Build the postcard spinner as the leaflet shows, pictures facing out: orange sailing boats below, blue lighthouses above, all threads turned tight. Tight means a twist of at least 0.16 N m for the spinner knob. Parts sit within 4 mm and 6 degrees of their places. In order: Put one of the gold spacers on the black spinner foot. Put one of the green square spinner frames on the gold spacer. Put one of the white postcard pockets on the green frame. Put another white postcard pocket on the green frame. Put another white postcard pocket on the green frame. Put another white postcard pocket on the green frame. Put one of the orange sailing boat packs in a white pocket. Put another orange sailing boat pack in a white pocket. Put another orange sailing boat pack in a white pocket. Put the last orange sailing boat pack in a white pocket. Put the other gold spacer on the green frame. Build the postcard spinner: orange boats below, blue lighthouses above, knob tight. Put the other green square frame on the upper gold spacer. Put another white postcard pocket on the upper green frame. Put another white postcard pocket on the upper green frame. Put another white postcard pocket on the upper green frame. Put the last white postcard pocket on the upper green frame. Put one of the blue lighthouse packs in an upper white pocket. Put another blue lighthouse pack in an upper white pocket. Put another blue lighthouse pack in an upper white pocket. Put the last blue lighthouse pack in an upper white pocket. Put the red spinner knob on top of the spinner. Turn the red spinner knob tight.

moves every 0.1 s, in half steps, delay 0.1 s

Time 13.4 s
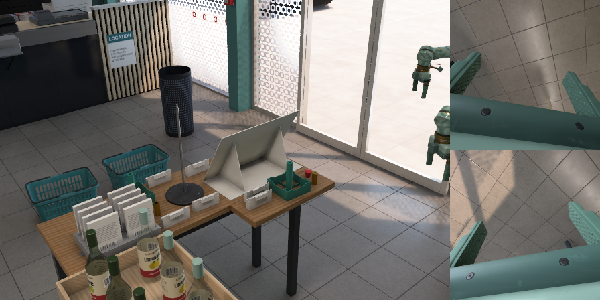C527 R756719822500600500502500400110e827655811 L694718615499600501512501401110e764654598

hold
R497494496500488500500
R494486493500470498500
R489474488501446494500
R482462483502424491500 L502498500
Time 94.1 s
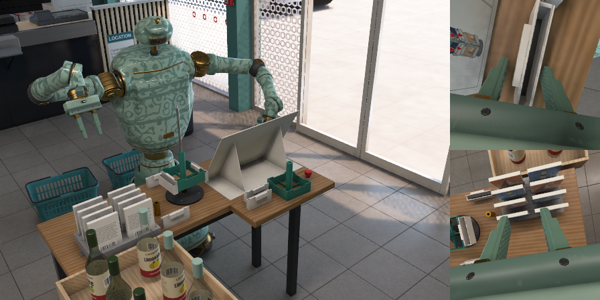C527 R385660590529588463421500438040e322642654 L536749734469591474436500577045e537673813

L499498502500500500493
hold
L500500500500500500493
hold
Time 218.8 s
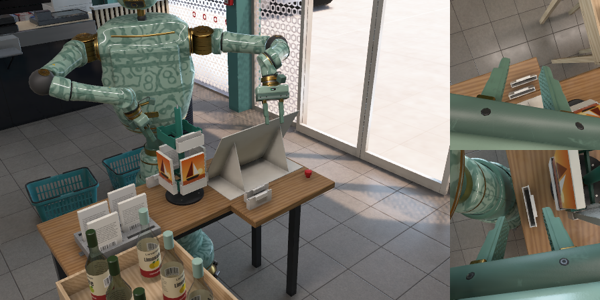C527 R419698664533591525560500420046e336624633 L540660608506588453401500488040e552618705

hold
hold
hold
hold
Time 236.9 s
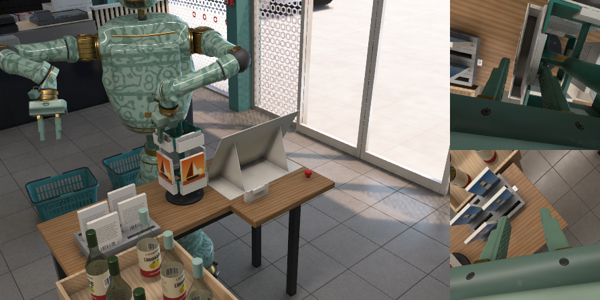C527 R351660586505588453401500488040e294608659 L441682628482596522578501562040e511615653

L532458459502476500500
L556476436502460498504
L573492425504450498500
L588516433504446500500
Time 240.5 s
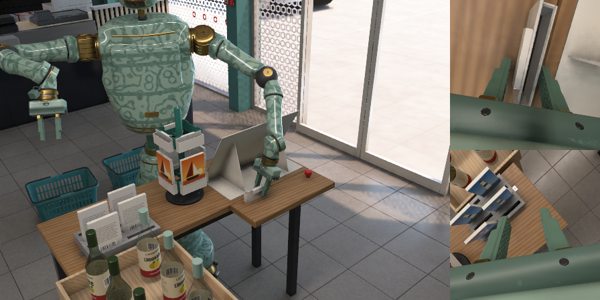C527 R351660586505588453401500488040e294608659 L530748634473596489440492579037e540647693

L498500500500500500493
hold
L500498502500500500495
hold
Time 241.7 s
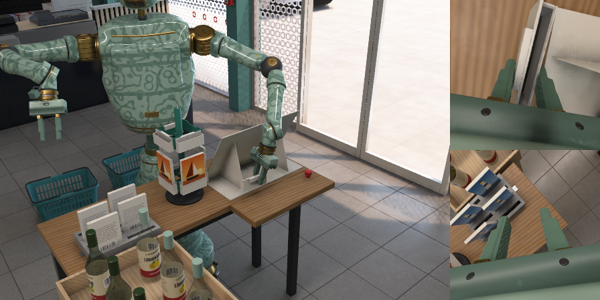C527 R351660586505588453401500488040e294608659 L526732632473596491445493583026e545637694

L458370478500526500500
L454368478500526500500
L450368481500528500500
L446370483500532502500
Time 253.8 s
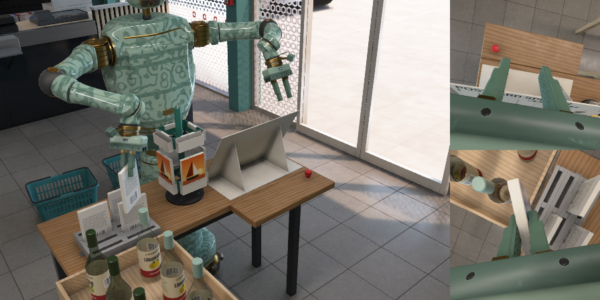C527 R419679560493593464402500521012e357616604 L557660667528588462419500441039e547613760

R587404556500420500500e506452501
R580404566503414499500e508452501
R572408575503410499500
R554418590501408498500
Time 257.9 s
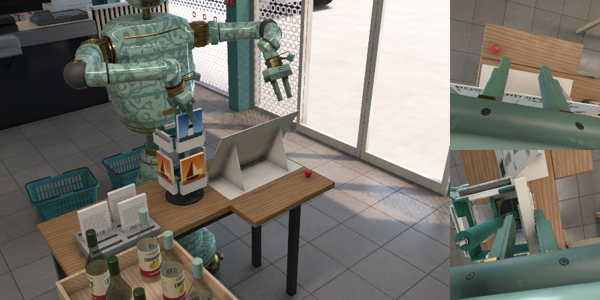C527 R465662628528593525560503420026e378609603 L557660667528588462419500441039e547613760

R495444496
R481452479
R457468455501500498500
R426492439
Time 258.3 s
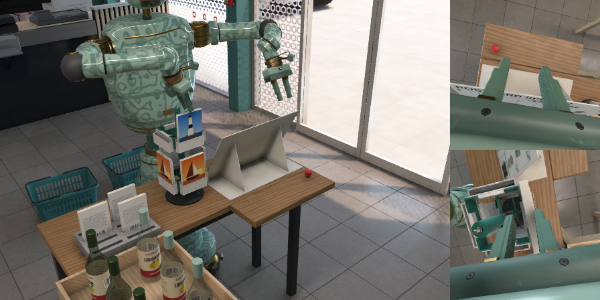C527 R463652626528593524560503420026e376603604 L557660667528588462419500441039e547613760

R400514439499500497500
R387536448499500497500
R387554459
R393572464501500498500
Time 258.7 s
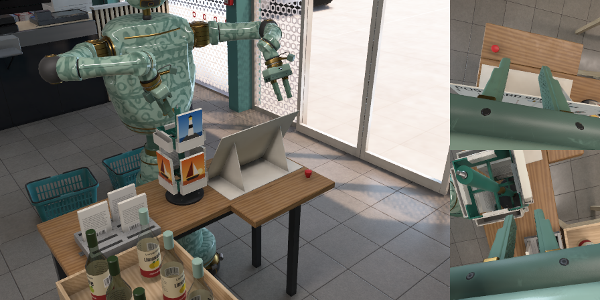C527 R444654614531592524560501420026e356606605 L557660667528588462419500441039e547613760

R403584466500498500500
R411594465
R415598465
R420602464497500501500
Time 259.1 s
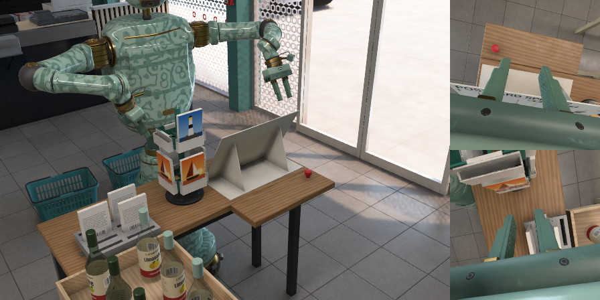C527 R423671607531592525561501421026e337613611 L557660667528588462419500441039e547613760

R424602464497500503500
R431602467
R442600472
R462588483497500501500e502516501
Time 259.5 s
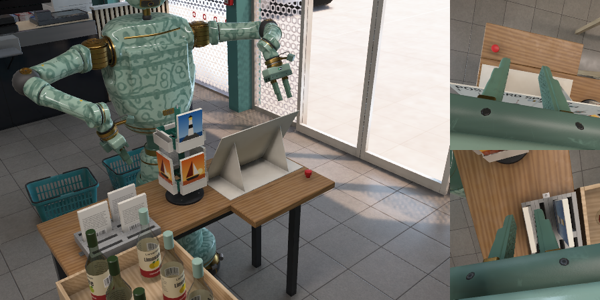C527 R407693599530592524561501421026e329619615 L557660667528588462419500441039e547613760

R480568491
R493544497
R497520501
hold
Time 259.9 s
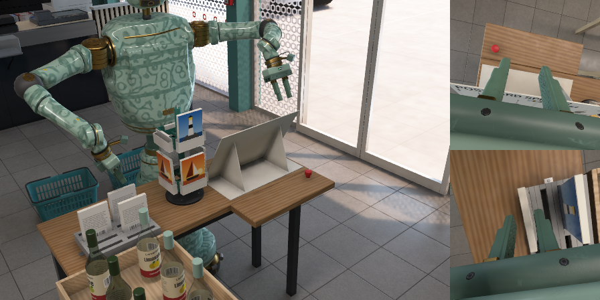C527 R402708597530593523561500421026e330623615 L557660667528588462419500441039e547613760

hold
hold
R503516499500502500500
R503534499
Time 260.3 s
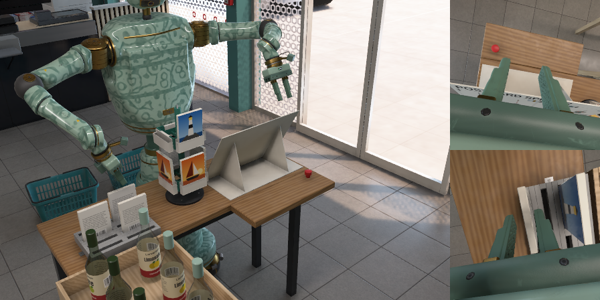C527 R402709597530593523561500421026e330623615 L557660667528588462419500441039e547613760

R502548501
R502550501
R501548503
R499540502
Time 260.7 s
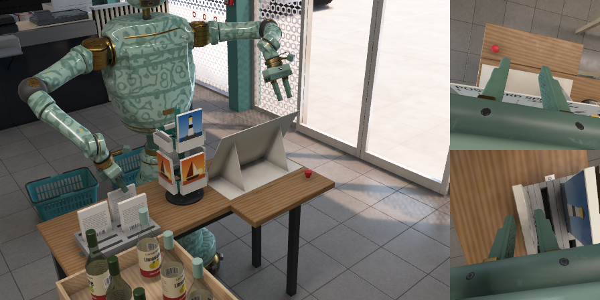C527 R402718597530593523560500420026e334627614 L557660667528588462419500441039e547613760

R500524500
hold
hold
R499498502500500500493
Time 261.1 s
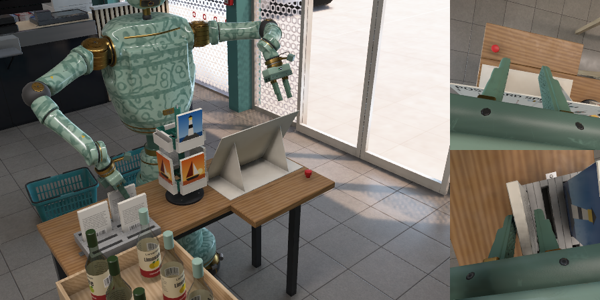C527 R402724597530593522560500420026e336629613 L557660667528588462419500441039e547613760

hold
hold
R498500499500500500493
hold
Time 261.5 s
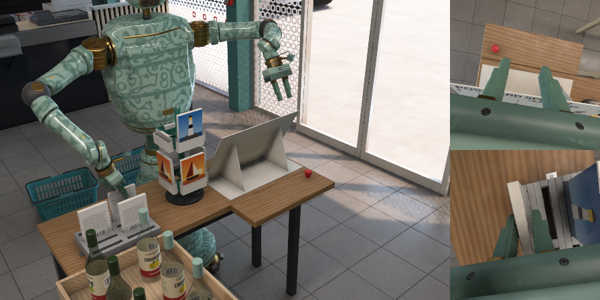C527 R402723597530593523560500420019e336629613 L557660667528588462419500441039e547613760

R500500500500500500496
hold
hold
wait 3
R499478502
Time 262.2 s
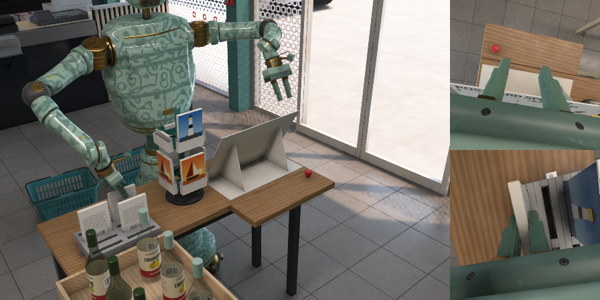C527 R402723597530593523560500420012e336629613 L557660667528588462419500441039e547613760

R499456502
R500438500
R501430503500498500500
R503422512500486500500
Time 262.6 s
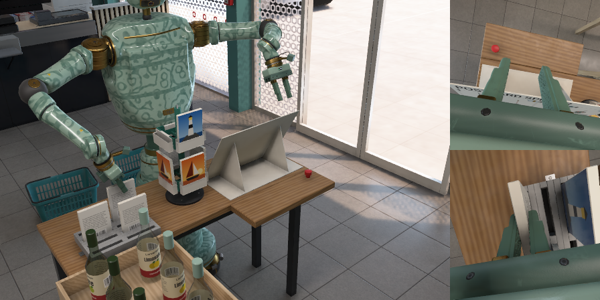C527 R402716597530593522560500420012e333626614 L557660667528588462419500441039e547613760

R507416525500470500500
R513400541500450500500
R519386552500434500500e509460491
R527378553500424500500
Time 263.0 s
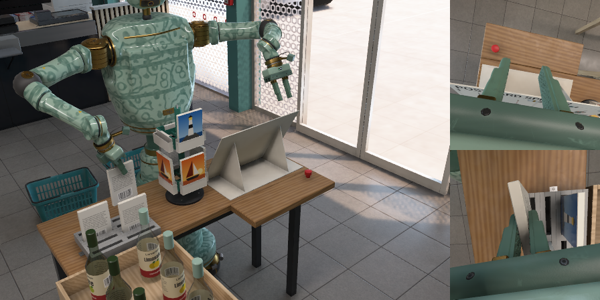C527 R404698602525593527575499434012e330620615 L557660667528588462419500441039e547613760

R535376548500418500500
R546380544503414499500
R554384541503412499500
R560390546500420500500
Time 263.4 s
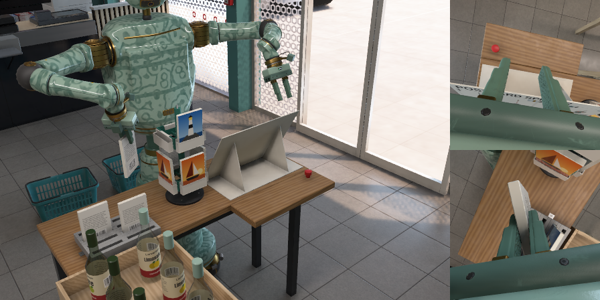C527 R411673612507593536599498486012e338611610 L557660667528588462419500441039e547613760

R565394555500430500500
R567402562500440500500
R564414563503448499500
R554440557503458499500
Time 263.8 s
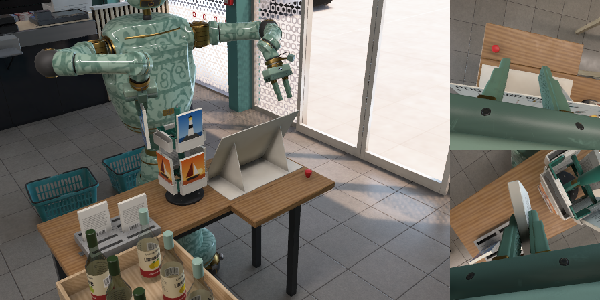C527 R424650623488593535593498538012e359598605 L557660667528588462419500441039e547613760

R540468544501468498500
R524502526501482498500
R509526510500492500500
R501524503
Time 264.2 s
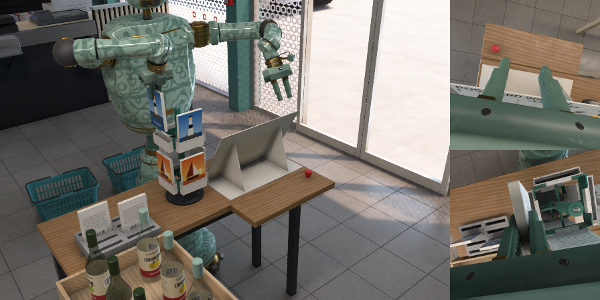C527 R433643632480593531581497559012e373592606 L557660667528588462419500441039e547613760

hold
R499500502
hold
hold
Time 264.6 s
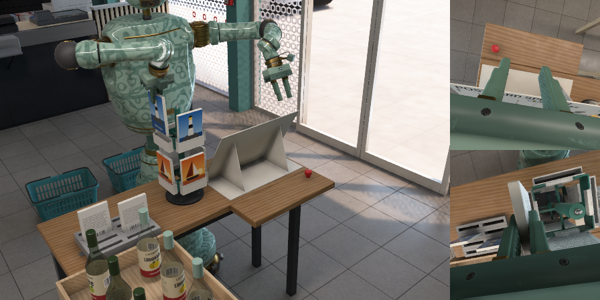C527 R433646632480593531580498560012e374594605 L557660667528588462419500441039e547613760

hold
R502506501502500501500
R503514503
R503518503503498499500
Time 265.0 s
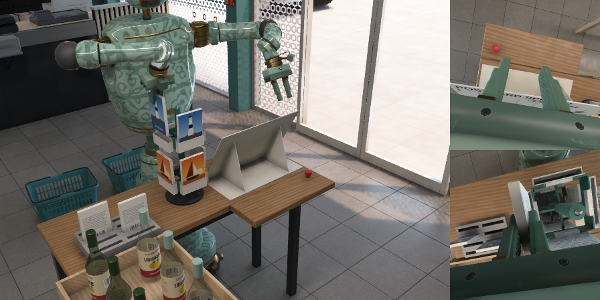C527 R434647632479592532580497560012e374594605 L557660667528588462419500441039e547613760

R503518503503498499500
R503518503
R504518502
R502524501
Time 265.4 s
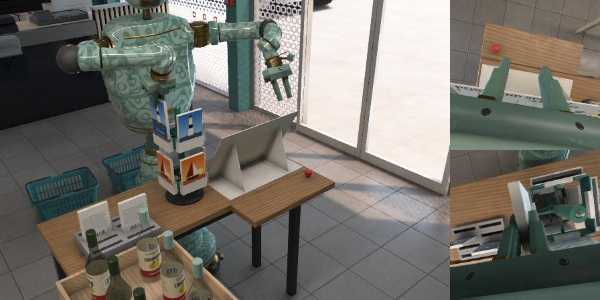C527 R434651633479592533580496560012e375597605 L557660667528588462419500441039e547613760

R499534502
R499538502
R499538502
R500532500
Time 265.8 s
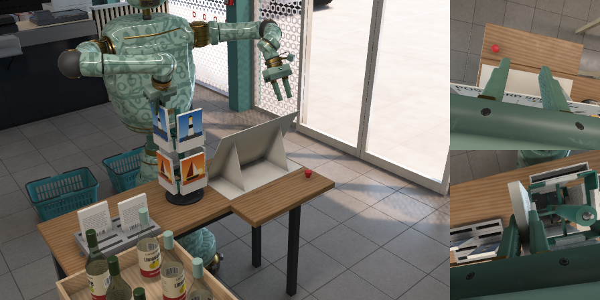C527 R435659633479592533580496560012e375601604 L557660667528588462419500441039e547613760

R500524500
R499512502
R499502502
hold
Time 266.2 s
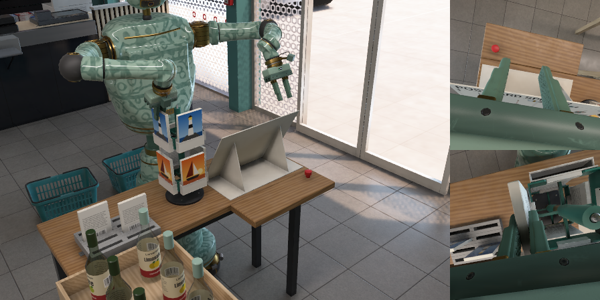C527 R435663633479592533580497560012e376603603 L557660667528588462419500441039e547613760

hold
R499500502500500500514
hold
hold
hold
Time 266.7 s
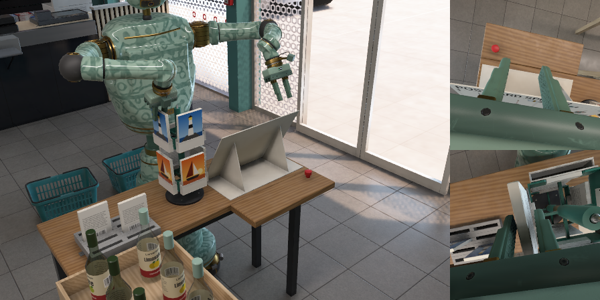C527 R435663633479592533580497560026e376604603 L557660667528588462419500441039e547613760

R500488500
R500466500
R497450497500502500500
R495444491500506500500
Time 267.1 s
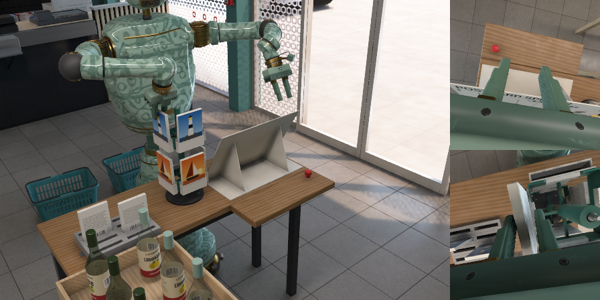C527 R435660633479592533580496560026e376602604 L557660667528588462419500441039e547613760

R486458468498524499500
R474482434496548498500
R462516407492568499500
R452550396489580500500
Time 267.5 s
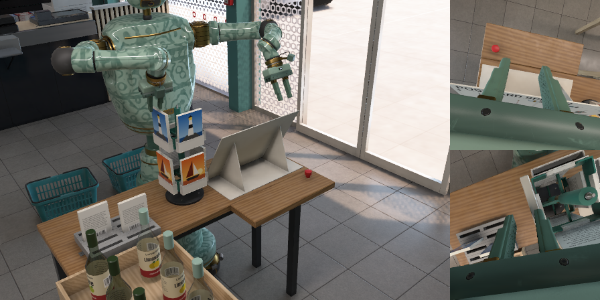C527 R432652626486593535589497545026e368599604 L557660667528588462419500441039e547613760

R450578401487582499500e410542511
R450598415485580500500
R446606424483574503500
R437604424485566504500
